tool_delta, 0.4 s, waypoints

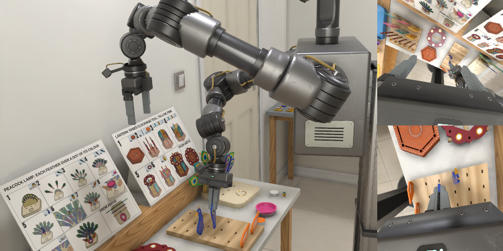R 41 692 1285, -14 96 -25, -86 0 50, 4. L -169 326 1201, 0 100 0, 27 0 96, 110. Base. Camera 1571, -2 29 96, 100 6 0

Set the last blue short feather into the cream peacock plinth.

R390578450502446507496 L500500500 B500500500
